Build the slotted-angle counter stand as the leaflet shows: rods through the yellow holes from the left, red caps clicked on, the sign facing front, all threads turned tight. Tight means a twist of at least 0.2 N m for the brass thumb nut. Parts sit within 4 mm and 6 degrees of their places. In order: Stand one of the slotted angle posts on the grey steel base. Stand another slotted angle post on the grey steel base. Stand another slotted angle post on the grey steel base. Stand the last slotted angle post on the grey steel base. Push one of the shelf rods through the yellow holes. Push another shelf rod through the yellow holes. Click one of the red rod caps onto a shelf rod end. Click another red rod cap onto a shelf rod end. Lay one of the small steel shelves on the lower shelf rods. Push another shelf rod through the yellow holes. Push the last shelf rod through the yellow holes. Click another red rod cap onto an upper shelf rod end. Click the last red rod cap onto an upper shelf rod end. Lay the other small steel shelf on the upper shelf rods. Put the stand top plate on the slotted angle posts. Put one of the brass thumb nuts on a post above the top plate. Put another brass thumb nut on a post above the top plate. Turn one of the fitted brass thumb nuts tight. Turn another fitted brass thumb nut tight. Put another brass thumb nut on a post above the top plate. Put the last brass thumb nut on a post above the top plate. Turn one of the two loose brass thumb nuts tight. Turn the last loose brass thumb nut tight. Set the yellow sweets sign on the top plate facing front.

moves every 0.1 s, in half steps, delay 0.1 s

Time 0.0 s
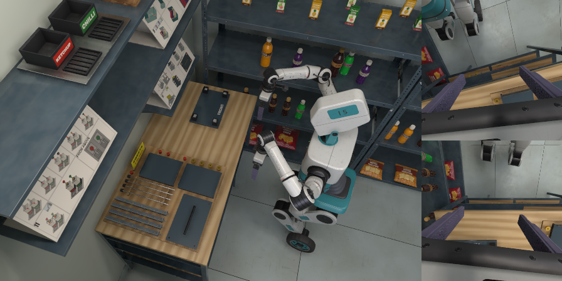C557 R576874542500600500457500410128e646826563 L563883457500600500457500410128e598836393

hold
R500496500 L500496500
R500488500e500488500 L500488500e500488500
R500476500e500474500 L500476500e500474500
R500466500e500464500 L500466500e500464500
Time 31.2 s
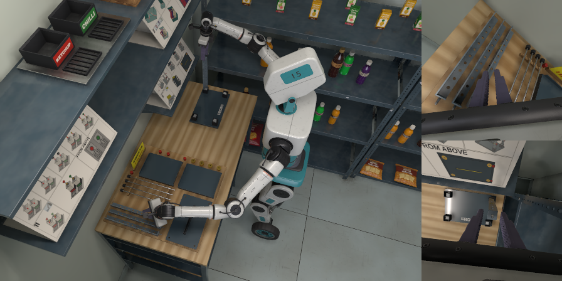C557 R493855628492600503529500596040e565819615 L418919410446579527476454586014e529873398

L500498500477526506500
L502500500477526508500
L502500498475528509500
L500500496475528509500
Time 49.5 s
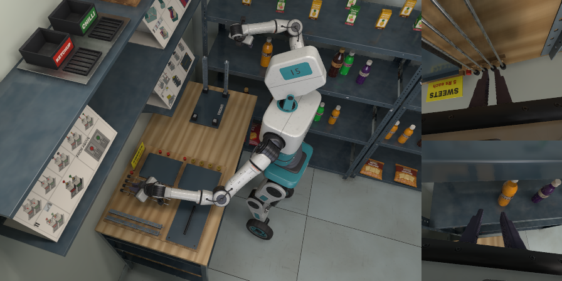C557 R559842640532579552586499449040e612793613 L394920453435564541447500415014e513884420

L501500494
hold
R498500498
L500500502
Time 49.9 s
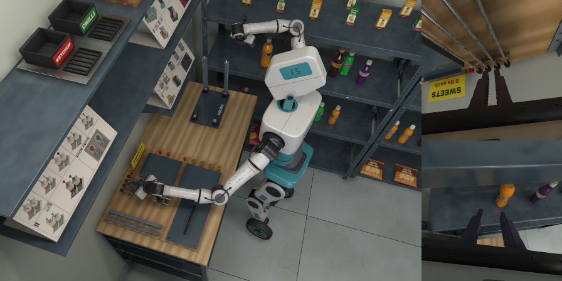C557 R559841639532579552586499448040e612793613 L395920452435564541447500415014e513884420

hold
hold
hold
L503500492490512505500
L506500483481524510500
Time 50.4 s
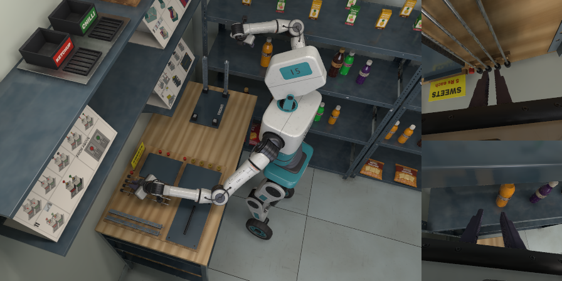C557 R559841639532579552586499448040e612793613 L395920452436564542444497418014e513884419

L508498479477528510500
L508498479477526510500
L508498479477526510500
L510502479477528510500
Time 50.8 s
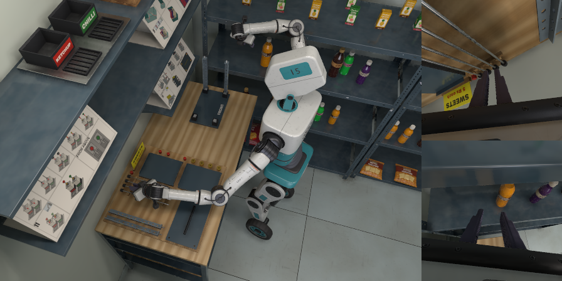C557 R559841639532579552586499448040e612793613 L397920447439566543429478433014e513881417

L508500479477528510500
L508500479477526510500
L508500479477526510500
L508500479477528510500
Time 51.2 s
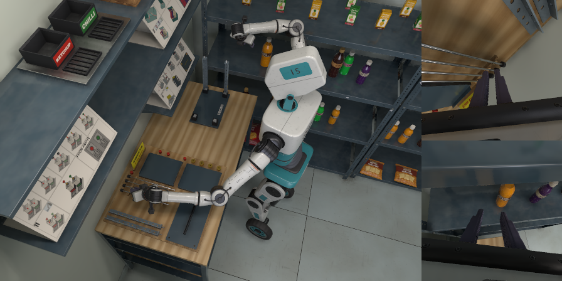C557 R559841639532579552586499448040e612793613 L398920442443569544419461455014e512879416

L508498479477528510500
L508500479477526510500
L508500479477526510500
L508500479477528510500
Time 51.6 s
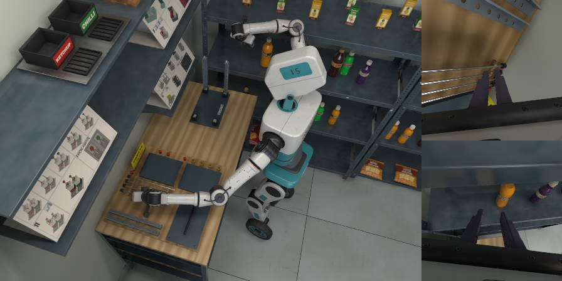C557 R559841639532579552586499448040e612793613 L400920438446572543416449481014e511876415

L508500477477528510500
L508500477477526510500
L508500479477526510500
L508500479477528510500
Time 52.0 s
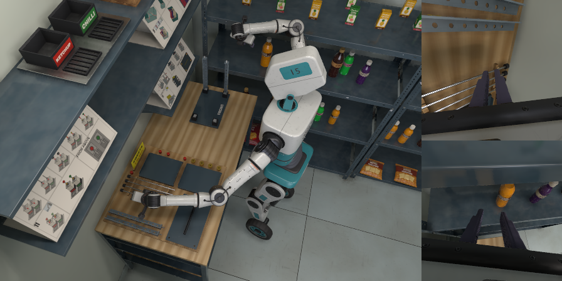C557 R559841639532579552586499448040e612793613 L402920433449575541420441508014e511874414

L508500477477528510500
L508500477477526510500
L508500477477526510500
L508500479477526510500
